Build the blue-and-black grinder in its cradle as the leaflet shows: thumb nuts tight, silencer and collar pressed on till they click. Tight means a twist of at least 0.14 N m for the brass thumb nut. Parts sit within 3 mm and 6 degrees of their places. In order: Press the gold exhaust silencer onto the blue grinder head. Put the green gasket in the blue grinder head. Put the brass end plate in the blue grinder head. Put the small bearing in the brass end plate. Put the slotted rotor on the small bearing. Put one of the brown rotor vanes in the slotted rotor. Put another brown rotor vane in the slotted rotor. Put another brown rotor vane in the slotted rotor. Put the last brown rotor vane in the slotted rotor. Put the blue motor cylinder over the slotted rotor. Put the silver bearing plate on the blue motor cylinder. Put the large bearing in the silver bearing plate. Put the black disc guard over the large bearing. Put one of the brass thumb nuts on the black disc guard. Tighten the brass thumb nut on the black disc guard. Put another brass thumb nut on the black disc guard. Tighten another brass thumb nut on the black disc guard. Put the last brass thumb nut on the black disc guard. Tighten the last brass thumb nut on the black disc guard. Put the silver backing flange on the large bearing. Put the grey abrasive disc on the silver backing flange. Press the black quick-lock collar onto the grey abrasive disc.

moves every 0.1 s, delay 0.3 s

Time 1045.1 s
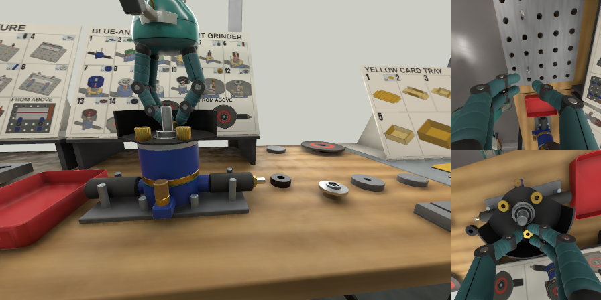C516 R477501314500600500401500512007t500488645i512511647m488513647e551448306 L376486281500600500507500600019t500519645i512482646m488482647e360442210 E494516

R500501501500451500500
R500505501500469500500
R500508500500493500500i500499500m500501500
R501506499500520500500
R501504498500542499500e500494499
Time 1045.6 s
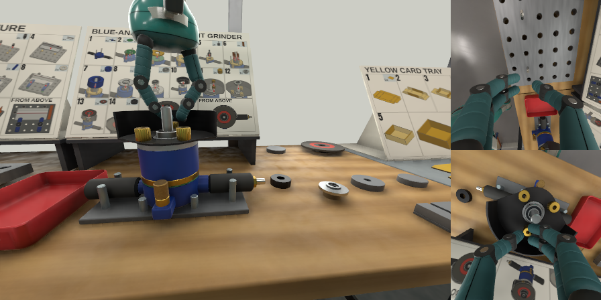C516 R477500314500600500415500447006t500488645i512512647m488510646e550449306 L376486281500600500507500600019t500519645i512482646m488482647e360442210 E494516

R501503498500552499500e499493499
R501502499500551500500
R501498499500532500500
R500495500500509500500t500501500i500501500m500498500
R500496501500481500500i500501500m500497500e498496499
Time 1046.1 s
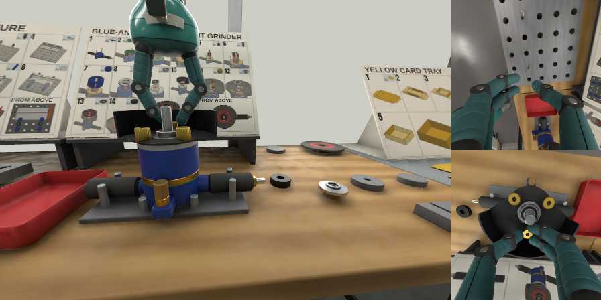C516 R477501314500600500401500486007t500487646i512510646m488512646e550448306 L376486281500600500507500600019t500519645i512482646m488482647e360442210 E494516

R500498501500459500500
R500499502499449500500m500499500
R500501502499451500500
R500504501500469500500
R500508500501492500500
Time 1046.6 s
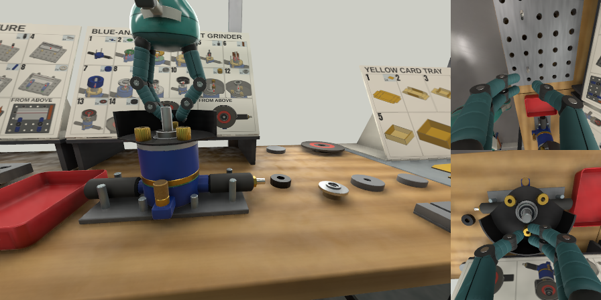C516 R477500314500600501402500482006t500488645i512511647m488511647e551448305 L376486281500600500507500600019t500519645i512482646m488482647e360442210 E494516

R500506499500520500500e501499500
R501504499500542500500e501494499
R501503498500552499500e501495499
R501502498500551499500i500500501
R500499499500533500500
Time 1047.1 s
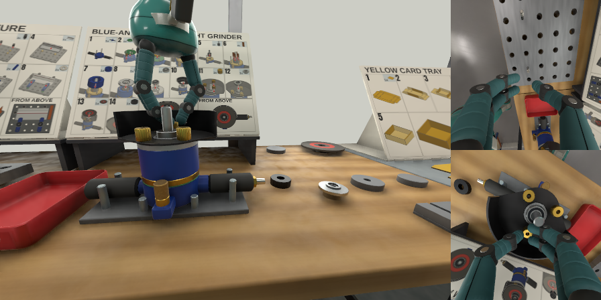C516 R477502314500600500417500444006t500488646i512511646m488511646e550450306 L376486281500600500507500600019t500519645i512482646m488482647e360442210 E494516

R501495500500509500500
R501495501500481500500e501496499
R500498501500458500500m500498499
R500500501500449500500m500499500
R500501502499451500500i500500499
